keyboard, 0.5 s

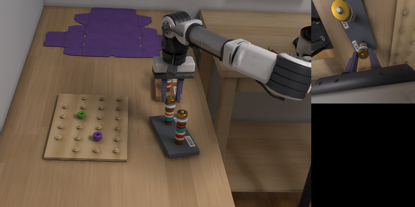R 90 759 1271, 1 100 1, -99 1 -13, 30. Base. Camera 866, 3 52 85, 100 -6 0

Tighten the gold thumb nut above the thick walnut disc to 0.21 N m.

> e20 x12
